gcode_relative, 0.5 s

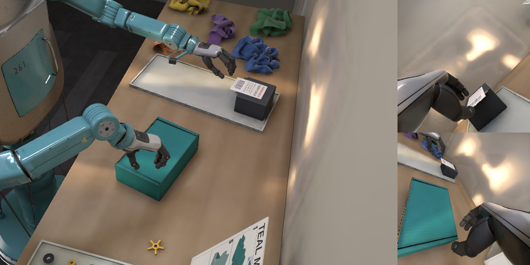R 547 -139 1005, 0 0 -100, 83 56 0, 39, tips 15 20 124, 21 74 126, 4 74 125. L 638 361 974, 68 -8 -73, -73 9 -68, 26, tips 15 -26 125, 21 -67 126, 4 -67 125. Base. Camera 838 -803 1883, -16 68 -72, 95 30 7

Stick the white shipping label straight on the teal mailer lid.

T1 G91 G1 X0.0 Y0.0 Z0.0 A0.0 B0.0 C0.0 S39.5
T2 G91 G1 X36.4 Y-5.6 Z-21.6 A-0.7 B-4.3 C0.3 S26.1
